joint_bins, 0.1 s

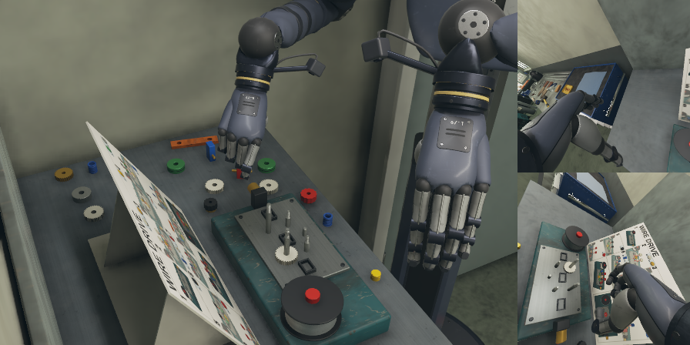R joints -51 11 38 144 43 -63 -21, 236 -366 1062, 2 -10 -100, 99 11 1, 30, tips 16 15 109, 16 78 108, 6 43 74, -10 40 66, -22 40 59. L joints 94 7 -94 101 -124 89 -85, 503 -77 1239, 0 0 -100, -100 0 0, 96, tips 15 12 123, 21 -106 124, 4 -106 125, -13 -107 122, -28 -104 102. Torso joints 932. Camera 1074 -126 1739, -76 -20 -62, -26 97 0

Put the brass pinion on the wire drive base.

128 123 135 127 122 128 134 75 127 128 130 128 126 128 128 128 128 128 129 127 128 128 128 128 128 128 128 128 128 128 255 128 128 128 128 128 128 128 128 128 128 128 128 128 128 128 128
